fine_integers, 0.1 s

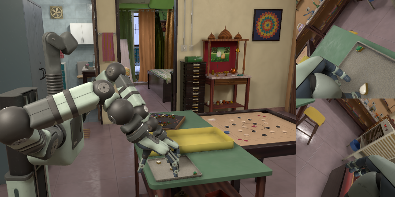R 479 -363 234, 0 1 -100, 100 0 0, 81, tips 13 -10 103, 18 89 104, 3 90 105, -11 90 102. L 542 62 51, 0 -2 -100, -98 -17 0, 13, tips 12 -21 105, 13 -58 105, 5 -37 63, -8 -34 55. Base. Camera 487 -1018 595, -5 97 -23, 100 5 -1
47939,-36302,23431,-22162,-22182,-24,8060,1252,-1034,10329,1775,8898,10428,330,8962,10528,-1055,8989,10218,54231,6175,5122,23990,-20111,228,1340,1246,-2113,10487,1257,-5757,10546,526,-3669,6255,-826,-3359,5521,0,0,0

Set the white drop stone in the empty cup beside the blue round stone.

47942,-36325,23417,-22166,-22184,-18,8060,1251,-1032,10330,1776,8896,10428,329,8961,10529,-1056,8987,10219,54198,6143,4858,23966,-20139,237,1332,1260,-2107,10484,1243,-5701,10540,519,-3610,6239,-829,-3397,5461,9,23,-2
